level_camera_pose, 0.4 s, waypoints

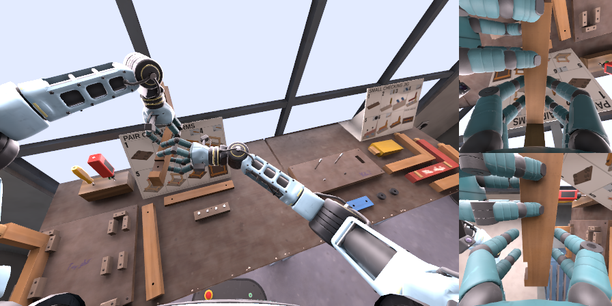R -195 392 326, -100 -1 -2, -1 100 0, 50, tips 19 -32 130, 19 34 131, -19 34 131, -19 -32 131. L -208 388 400, -2 100 -2, -100 -2 -4, 21, tips 18 18 130, 19 -19 131, -19 -19 131, -19 18 130. Base. Head 0 49. Camera 706, 0 75 66, 100 0 0
R451598331400499498499600500050t500500500i500500500m500500500r500500500 L448597350498600498400498496021t500500500i500500500m500500500r500500500 B500500500 E500500

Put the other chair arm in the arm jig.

R471603329402520498520598501065t500492501i500506500m500507500r500492500 L446598347498600498400498495006t500469482i500544468m500544468r500457468 E501500
